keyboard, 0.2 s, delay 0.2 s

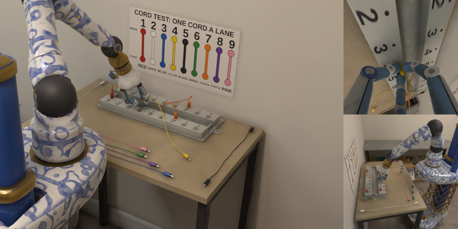R -67 883 1649, 42 90 14, 84 -44 32, 6, tips 0 -9 144, 11 6 144, -10 6 145. Base. Camera 940, 2 49 87, 100 -5 0

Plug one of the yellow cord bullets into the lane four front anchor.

> f3 x3 index 1 1 1
